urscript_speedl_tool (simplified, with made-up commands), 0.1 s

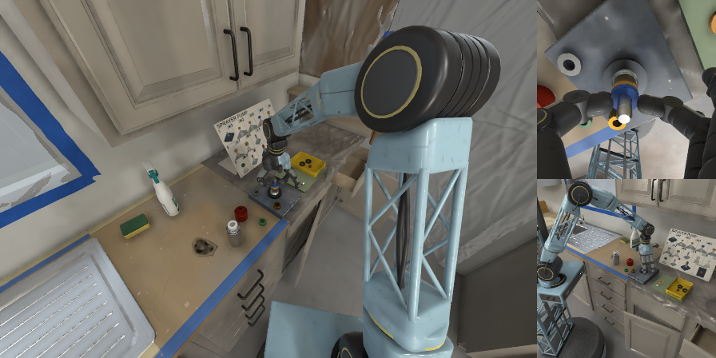R 30 623 613, 0 100 0, 97 0 25, 25, tips 0 -27 158, 30 95 176, 0 22 160, -30 95 176. Base. Head 10 44. Camera 1641, 0 70 72, 100 0 0

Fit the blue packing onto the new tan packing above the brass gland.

speedl(in_tool([0.000, 0.000, -0.030, 0.00, 0.00, 0.00]), a=5)
rq_move(238)
set_thumb([0.000, 0.000, 0.000])
set_index([0.000, 0.000, 0.000])
set_middle([0.000, 0.000, 0.000])
set_ring([0.000, 0.000, 0.000])
set_base([0.000, 0.000, 0.00])
set_head([0.00, 0.00])
